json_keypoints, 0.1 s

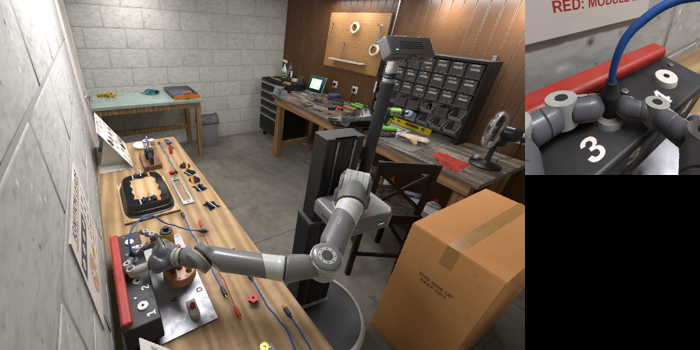R -9 -873 122, -55 -80 -25, -83 56 2, 9, tips 0 -19 157, 30 94 176, 0 13 160, -30 94 176. Base. Camera 789 -748 867, -79 36 -49, 38 92 5
{"arm": {"points": [57.0, -777.1, 152.3, 3.4, -881.0, 121.6, -20.4, -865.0, 122.2], "thumb": [0.0, -19.4, 157.1], "index": [30.3, 94.1, 176.5], "middle": [0.0, 12.5, 160.2], "ring": [-30.3, 94.1, 176.4]}, "base": [0.0, 0.0, 0.000]}

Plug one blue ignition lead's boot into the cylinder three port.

{"arm": {"points": [55.5, -778.8, 152.1, 1.9, -882.7, 121.1, -22.7, -866.0, 121.9], "thumb": [0.0, -21.0, 157.1], "index": [30.3, 93.2, 176.7], "middle": [0.0, 14.1, 160.3], "ring": [-30.3, 93.2, 176.7]}}
